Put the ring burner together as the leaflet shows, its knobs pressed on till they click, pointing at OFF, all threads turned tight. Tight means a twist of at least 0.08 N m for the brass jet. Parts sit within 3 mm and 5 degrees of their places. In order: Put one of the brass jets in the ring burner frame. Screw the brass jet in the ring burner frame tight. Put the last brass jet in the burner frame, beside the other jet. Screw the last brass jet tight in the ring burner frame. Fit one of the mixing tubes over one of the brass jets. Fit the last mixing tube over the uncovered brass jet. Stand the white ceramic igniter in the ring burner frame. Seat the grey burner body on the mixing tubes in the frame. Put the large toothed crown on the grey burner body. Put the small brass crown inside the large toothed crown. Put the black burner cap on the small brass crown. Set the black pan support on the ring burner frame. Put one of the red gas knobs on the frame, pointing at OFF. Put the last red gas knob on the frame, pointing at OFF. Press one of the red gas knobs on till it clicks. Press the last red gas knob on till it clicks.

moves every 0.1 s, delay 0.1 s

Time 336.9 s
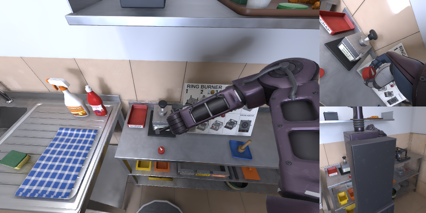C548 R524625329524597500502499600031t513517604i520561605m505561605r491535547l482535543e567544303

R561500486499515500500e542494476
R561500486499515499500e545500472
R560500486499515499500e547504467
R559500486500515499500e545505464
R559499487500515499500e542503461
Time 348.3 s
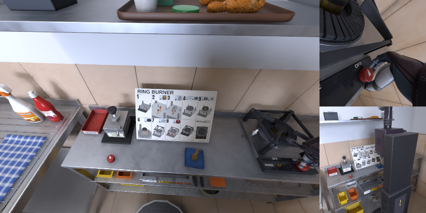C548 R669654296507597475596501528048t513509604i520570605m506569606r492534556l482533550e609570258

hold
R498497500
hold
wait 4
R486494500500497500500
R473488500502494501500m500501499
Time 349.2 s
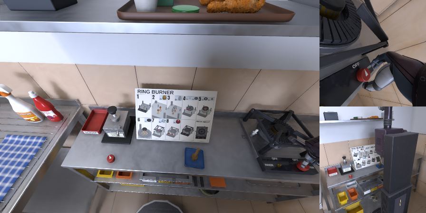C548 R669652296506597475596501528048t513509604i520570605m506569606r492534556l482533550e610568256

R458483500503490501500
R450481501504489502500t500499500i500501500m500501500
R444483502504488502500
R441486503505487503500
R440492503504487503500
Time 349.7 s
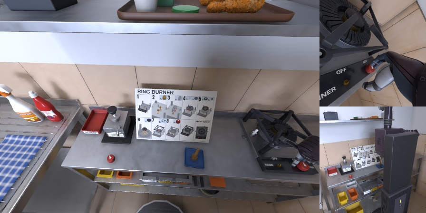C548 R651645297508598480591501542049t513508604i520570605m506570605r492534556l482533550e615561242

R440495503504487503500
R441498502503487503500
R441499502504487504500t500499500i500501500m500501500
R440501502504487504500
R440502503504487504500
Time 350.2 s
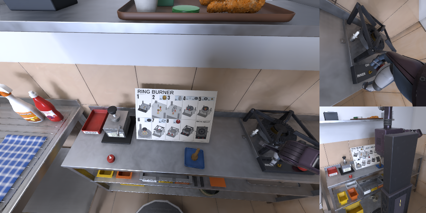C548 R623643298507599489580501560050t513508604i520571605m506571605r492534556l482533550e615560235

R443507503503487504500
R449513502503486504500e498506517
R466521501503488503500
R484523500503491502500
R496517499
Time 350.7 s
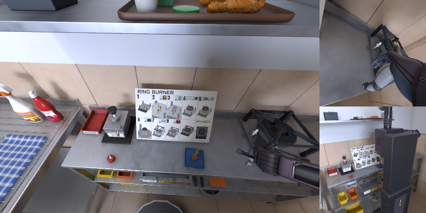C548 R599647300504600496565501576051t513507604i520571605m506571605r492534556l482533550e615562241

R499508499500498501500
hold
hold
hold
hold
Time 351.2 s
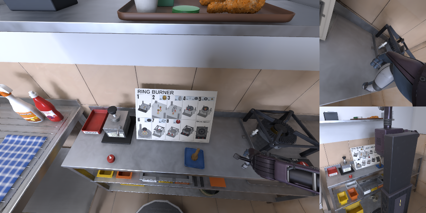C548 R598652300502600497562501579051t513507604i520571605m506571605r492534556l482533550e615563243

R500499501
hold
R500500502
hold
hold
hold
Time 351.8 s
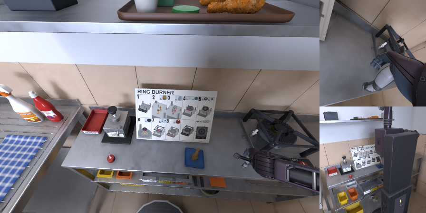C548 R599652300502600497562501579051t513507604i520571605m506571605r492534556l482533550e615563243

B500501500
B500509500
B499524500
B499540500
B499551500
B499555500
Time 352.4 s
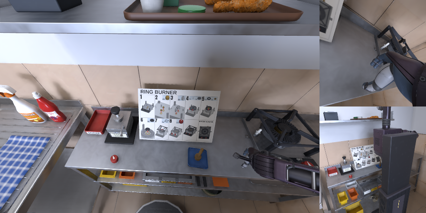C548 R597653300502600497562501579051t513507604i520571605m506571605r492534556l482533550e612563243

B498553499
R503501499 B499544499
B499528500
B500511500
hold
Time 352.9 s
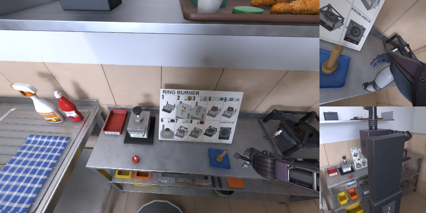C548 R600652300503600497562501578051t513507604i520571605m506571605r492534556l482533550e617563243

hold
hold
hold
hold
hold
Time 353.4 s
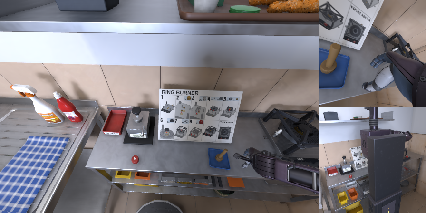C548 R598652300502600497562501578051t513507604i520571605m506571605r492534556l482533550e614563243

hold
R498500499
R488499492501497501500
R476498483501494502500
R464497473502491503500
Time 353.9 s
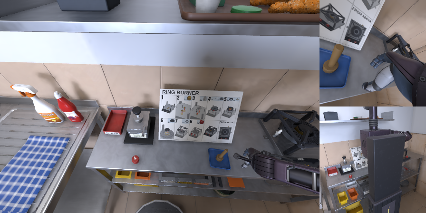C548 R597652299502600497561501579051t513507604i520571605m506571605r492534556l482533550e614563242

R456497467502489503500
R451497464502487504500
R450497464502487505500
R449498465502487505500
R448498467502487505500e497516504
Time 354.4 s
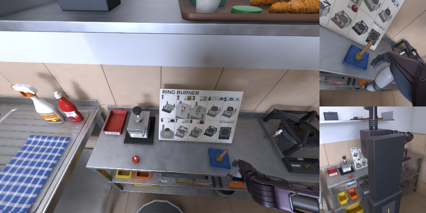C548 R578651285497600501546501589051t513507604i520571605m506571605r492534556l482533550e615565239

R448499476502487505500e495522510
R464500487501491504500e495517508
R483501497e497508506
Re499501500
hold
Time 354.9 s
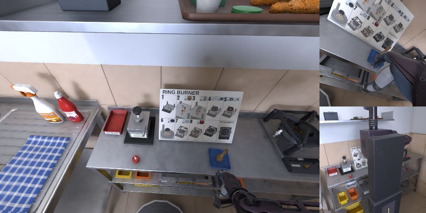C548 R559650276490600502531501595051t513507604i520571605m506571605r492534556l482533550e613572242

hold
hold
R492501513500498501500
R484502526501496502500
R475503540501494503500
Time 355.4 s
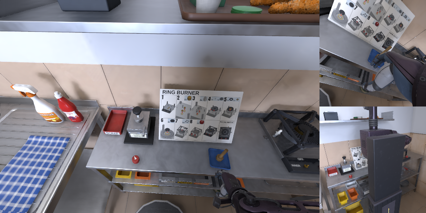C548 R558651277490599502530501595051t513507604i520571605m506571605r492534556l482533550e613573243

R469504546502493504500
R461504543501492505500
R454504536501491505500e478517543
R447503526501491505500e473519543
R443503518501491505500e469521541
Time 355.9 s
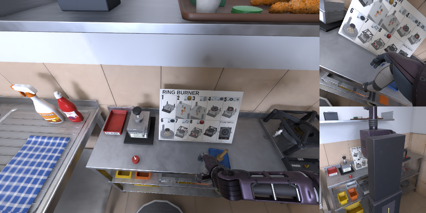C548 R543653295483598502519501598051t513507604i520571605m506571605r492534556l482533550e606580260

R440503512501491505500e466522537
R439503508500491505500e463522534
R439503507500491505500e461521531
R440503507500491505500e460519528
R440503507500491505500e458517526
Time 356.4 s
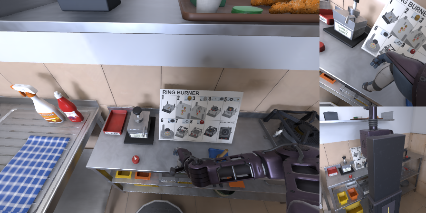C548 R515654302475597500504502600051t513507604i520571605m506571605r492534556l482533550e590590278

R439502507500491505500e456515524
R439502507500491505500e455513521
R439503507500491505500e454511519
R440503508500492504500e454509516
R443503507500492504500e456508512
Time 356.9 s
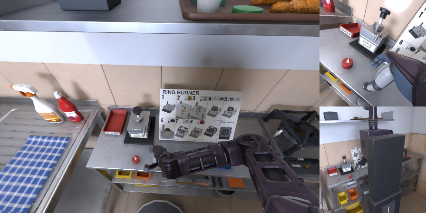C548 R490655305469595496491502600051t513507604i520571605m506571605r492534556l482533550e569597289

R455506505500493504500e465507507
R469510503500495503500e475507502
R484509501e487505500
hold
hold
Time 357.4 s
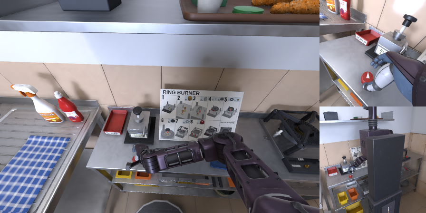C548 R468659308464593492480501598051t513507604i520571605m506571605r492534556l482533550e555600292

hold
hold
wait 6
R500509500501500500500
R501517500
R501522500
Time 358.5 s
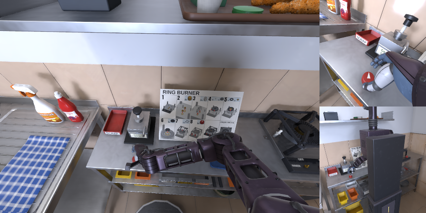C548 R468659308464593492480501598051t513507604i520571605m506571605r492534556l482533550e554601292

R500520500
R499513500
R499506499
hold
Rt500505500i500495500m500495500
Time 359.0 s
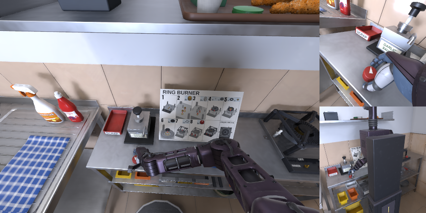C548 R469667308464593492480500598051t513507604i520571605m506571605r492534556l482533550e553605289

hold
Rt500505500i500495500m500495500
Rt500504500i500495500m500495500
Rt500504500i500495500m500495500
Rt500504500i500495500m500495500
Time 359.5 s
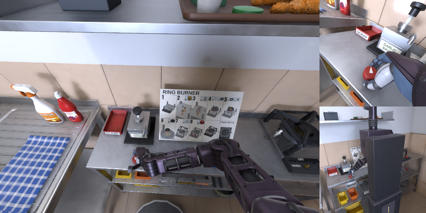C548 R469667308464593493480500598040t513513604i520566605m506565605r492534556l482533550e553605289

Rt500504500i500495500m500495500
Rt500499500i500495500m500494500
Rt500504499i500499499m500498499
Rt501512498i499497499m500496498r500500498l500500498
Rt502521495i499494498m499494497l501500498
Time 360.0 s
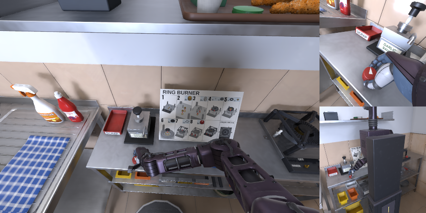C548 R469667308464593493480500598034t513513605i520560605m506559606r492534556l482533550e553605289

Rt501520495i499492498m499492497r500500497
Rt501519495i499490498m500490497l501500498
Rt501518496m500490497r500500498
Rr500500498l500500498
Rr500500498l500500498
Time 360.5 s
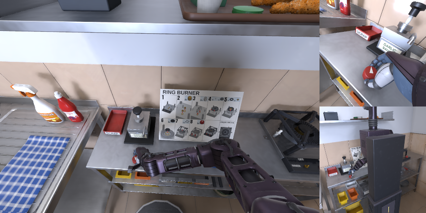C548 R469667308464593493480500598031t513517604i520561605m505560605r492534552l483533547e553605289

hold
Rr500500498l500501498
R499495500
R499487500e502493506
R499481500r500501498l500501499e503490508
R500481500e503490507
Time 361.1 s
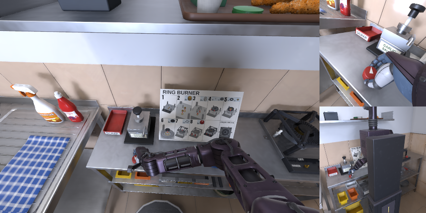C548 R468665308463593493480500598031t513517604i520560605m505560605r492533549l482534544e554604290

R499486500e502493505
R499492499e501496502
Re500499501
Rr500501499l500501499
hold
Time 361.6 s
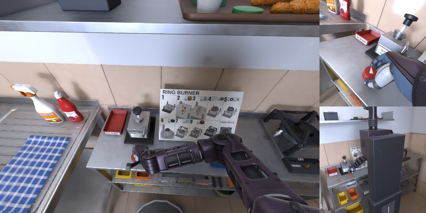C548 R468660308464593493480500598031t513517604i520560605m505560605r492534548l482534543e555601292

hold
B499495500
B497487500
B494478500
B491469499
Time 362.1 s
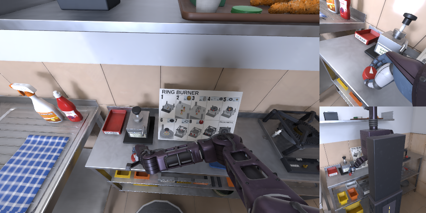C548 R469660308464593492480500598031t513517604i520560605m505560605r492535547l482535542e556601291

B489461499
B487453499
B486448500
B484442499
B483437499
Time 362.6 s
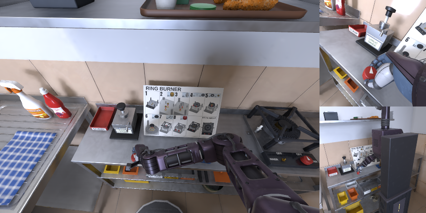C548 R469660308464593492480500598031t513517604i520560605m505560605r492535547l482535542e552601293

B482434499
B482434499
Rt500519495r499501500 B481432499
B482433499
B483437500
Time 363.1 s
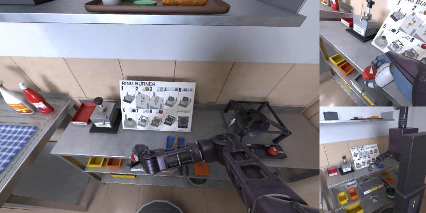C548 R469660308464593492480500598031t512517604i520560605m505560605r492536547l482535542e551601293

B484440499
B485445499
B486450499
B488457500
B490465500
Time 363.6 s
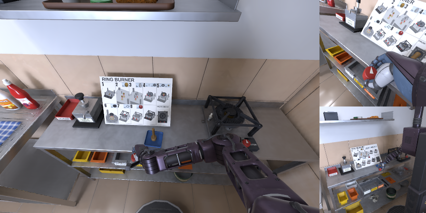C548 R468660308463593493480500598031t512517604i520560605m505560605r491536547l482535542e551601293

B493473500
R498501501 B495482499
hold
Rt503519496
hold
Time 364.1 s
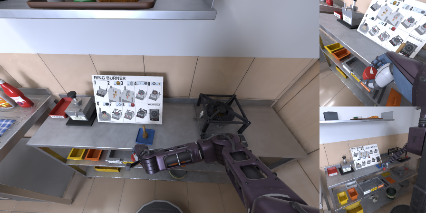C548 R468660308463593493480500598031t512517604i520560605m505560605r491536547l482535542e553601292

hold
hold
hold
hold
hold
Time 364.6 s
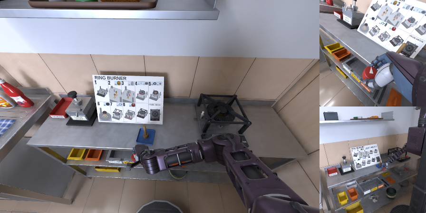C548 R468660308464593492480500598031t513517604i520561605m505560605r491536547l482535542e554601292

R510499502500502500500
R523498504500504500500
R540496507500507500500e534493494
R550495509500508500500e542489491
R556495511500510500500e546487488
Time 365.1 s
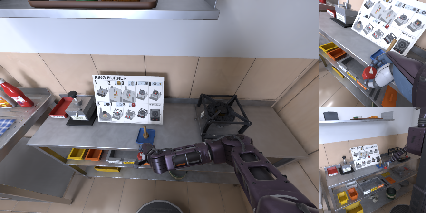C548 R476659310463593494484500599031t513517604i520561605m505560605r491536547l482535542e562600290

R558495512500510500500e547485484
R558495512500510500500e545484482
R559495512500510500500e544482479
R559495512500510500500e541482477
R558494512500510500500e538480476
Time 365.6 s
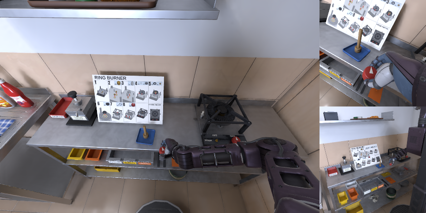C548 R504657315463593500500500600031t513517604i520561605m505560605r491536547l482535542e583593283

R558494512500510499500e535480475
R558495511500510499500e531480475
R558496511500511499500e529479475
R559495512500511500500t500519495e526479475
R559494512500511500500e523480475
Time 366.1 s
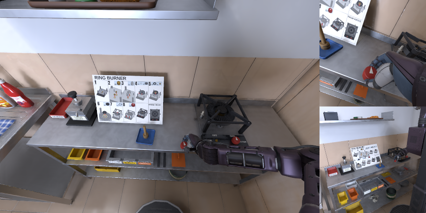C548 R534654321464593507519500598031t513517604i520561605m505560605r491536547l482535542e599583271

R558494512500510500500e520481476
R558495512500510500500e517483477
R559495512500510499500e515482479
R558495512500510499500e512484482
R555495511500510499500e509487485
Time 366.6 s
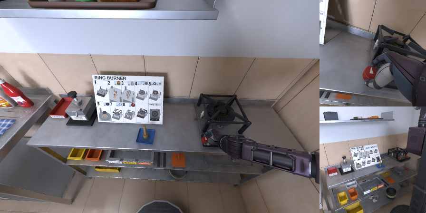C548 R559652327465593512533500594031t512517604i520560605m505560605r491536547l482535542e608575260

R544501509501508500500e505495490
R530507506501506500500e502500495
R514508502t503519495
hold
hold
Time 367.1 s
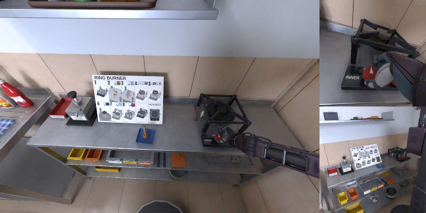C548 R578653330466593517544500590031t512517604i520560605m505560605r491536547l482535542e610572256

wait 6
R498499500
hold
hold
hold
R499505501499500499500
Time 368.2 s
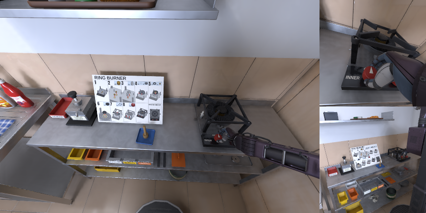C548 R578653331466593517544500590031t513517604i520561605m505560605r491536547l482535542e610572256

R499510501498499497500
R499513500
R499512500
R500510499t500519495m500492498
hold
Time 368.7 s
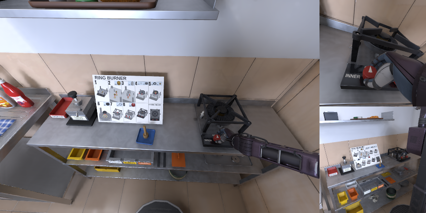C548 R579657332469594515543500590030t515517604i520561605m505559604r491536547l482535542e609574259

hold
Rt497519495
hold
hold
Rt501514497i499493499m500493498
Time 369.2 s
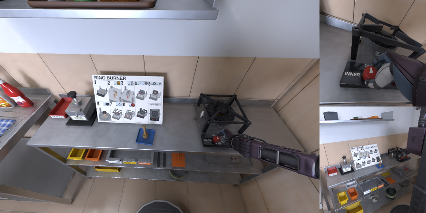C548 R578658331469594515543500590030t511517604i520560605m505560605r491536547l482535542e608575258

Rt501505499i500497499m500497499
R499499500t501499500i500501500m500501500
Rt501497500i500503500m500503500
Rt501495500i500505500m500505500
Rt501492500i500509500m500509499r500499504l500499503
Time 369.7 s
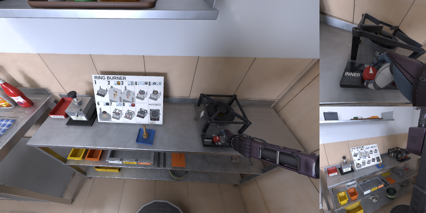C548 R578658331469594515543500590034t511515604i520562605m505562606r491536547l482535542e608575258

Rt501494500i500506500r500499503l500499502
Rt501497501m500504500r500498505l501498505
Rr500500503l500499502
Rt500501500r500500503l501498503
Rt500501500r500500502l501499502
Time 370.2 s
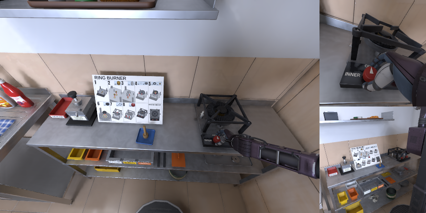C548 R578658331469594515543500590049t513508605i520569605m505570605r491534552l482533547e608575258

Rl501499502
Rr500500502
R499499500l500500501
R499498500r500500501
R499492500
R499486499
R499484499
R499486499
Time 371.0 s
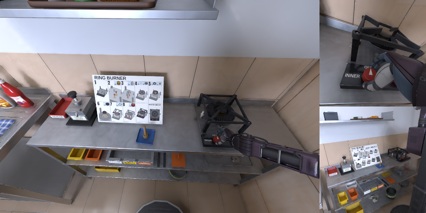C548 R578656331469594515543500590048t513509605i520569605m505570605r491534555l482532550e609573258

R499491500
hold
hold
hold
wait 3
R498494485500500495500
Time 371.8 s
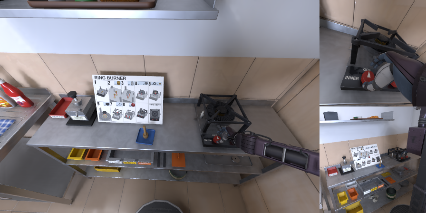C548 R578652331469594515543500590048t513509605i520569605m505570605r491534555l482532550e610571257

R496490472501500491500
R496495465502501489500
R496504469502501490500
R497508480501500493500
hold
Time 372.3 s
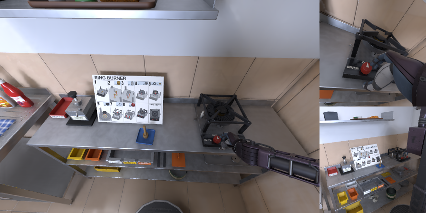C548 R578651320480597517544493590048t513509605i520569605m505570605r491534555l482532550e612571251

hold
R499500500500500500500
hold
hold
Rt504502500i500504500
Rt525515499i501514499m500509501r500499506l500500501
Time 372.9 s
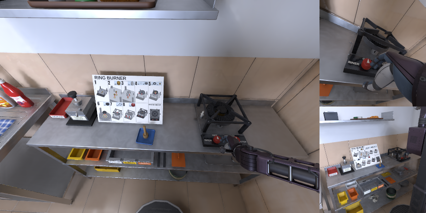C548 R578652318483597517543492590048t513509605i520569605m505570605r491534555l482532550e612571250

Rt543535488i502534490m500529499r499505527l500500512
Rt542553473i502539484m499545490r496539545l494519534
Rt517560462i501534480m498545482r494577528l486555531
Rt491549467i500519485m498530482r493578502l484565512
Rt487527481m499513490r499549485l487550491
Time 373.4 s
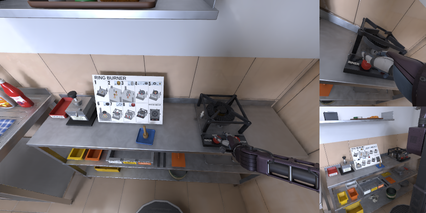C548 R578652318483597517543492590036t562568575i522615588m504620594r486587602l473565588e612571250

Rt493509494i499500500m500502498l495518491
Rt499495504i495481515m499484511r501496503l498504497
Rt495482511i492453525m499440515r502462514l502483509
Rt485471511i493433519m501417488r504427498l509453507
Rt474463502i498440506m502432464r506428466l515438482
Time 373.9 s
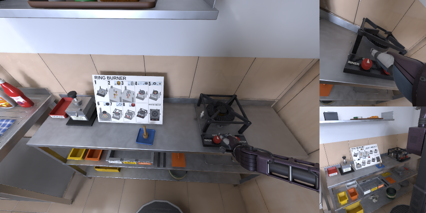C548 R578652318483597517543492590001t547575572i515590604m502587605r486593599l466588583e612571250

Rt474468494i501464498m503468461r505457455l513454465
Rt483479494
Rt493491497i500495499m500499493l503498485
Rt498498498i500498499l501500495
R498498505501500497500t499499499i500498499
